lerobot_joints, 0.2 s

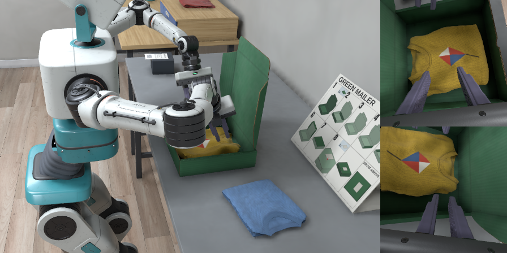R joints 107 53 -108 124 -101 54 -10, 470 -120 118, 39 34 -85, 92 -15 36, 21. L joints 104 41 -106 111 -77 53 -24, 449 50 106, 10 -44 -89, -99 -4 -9, 56. Torso joints 306. Base. Camera 40 -1216 824, 24 83 -50, 96 -26 3
{"right_j1.pos": 107.1, "right_j2.pos": 53.3, "right_j3.pos": -108.1, "right_j4.pos": 124.2, "right_j5.pos": -101.2, "right_j6.pos": 53.7, "right_j7.pos": -9.7, "right_grip.pos": 16, "left_j1.pos": 104.3, "left_j2.pos": 41.0, "left_j3.pos": -106.4, "left_j4.pos": 110.5, "left_j5.pos": -76.6, "left_j6.pos": 53.2, "left_j7.pos": -24.2, "left_grip.pos": 44, "t1.pos": 306.4, "forward.pos": 0.0, "left.pos": 0.0, "turn_left.pos": 0.0}

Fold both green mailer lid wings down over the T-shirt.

{"right_j1.pos": 109.6, "right_j2.pos": 53.0, "right_j3.pos": -106.4, "right_j4.pos": 122.5, "right_j5.pos": -93.4, "right_j6.pos": 57.7, "right_j7.pos": -14.4, "right_grip.pos": 22, "left_j1.pos": 108.9, "left_j2.pos": 42.2, "left_j3.pos": -106.4, "left_j4.pos": 113.2, "left_j5.pos": -78.2, "left_j6.pos": 57.5, "left_j7.pos": -20.5, "left_grip.pos": 38, "t1.pos": 306.4, "forward.pos": 0.0, "left.pos": 0.0, "turn_left.pos": 0.0}
